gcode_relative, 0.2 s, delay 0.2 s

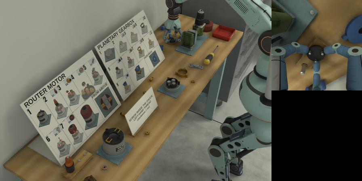R 552 -152 17, -1 0 -100, 98 20 -1, 40, tips 0 -30 133, 23 13 133, -24 14 133. Base. Camera -172 1388 1086, 40 -64 -66, -84 -54 0

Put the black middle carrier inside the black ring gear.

G91 G1 X-0.1 Y-0.1 Z6.1 A0.0 B0.0 C0.0 S22.4
M100 (thumb) 0.0 -3.3 1.8
M100 (index) 4.2 2.3 2.1
M100 (middle) -5.1 2.3 2.4
